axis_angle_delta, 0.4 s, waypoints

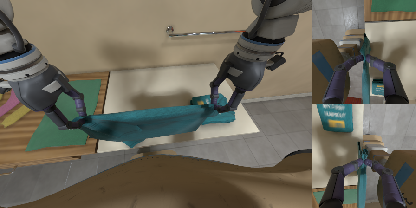R 227 -204 1121, -12 -1 -99, -99 0 12, 0, tips 0 -10 144, 0 7 144. L 228 176 1123, -11 0 -99, 99 0 -11, 0, tips 0 9 144, 0 -7 144. Base. Head -7 57. Camera 88 -9 1381, 53 -7 -84, -12 -99 0

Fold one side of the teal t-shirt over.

right position: 2.7 -0.1 -2.6; rotation: 0.17 -0.99 0.02 1.3; gripper: 0.0; thumb: 0.0 2.1 -1.2; index: 0.0 -3.0 -1.9
left position: 2.7 0.0 -2.6; rotation: -0.09 -1.00 0.04 0.9; gripper: 0.0; thumb: 0.0 -2.1 -1.2; index: 0.0 3.0 -1.9
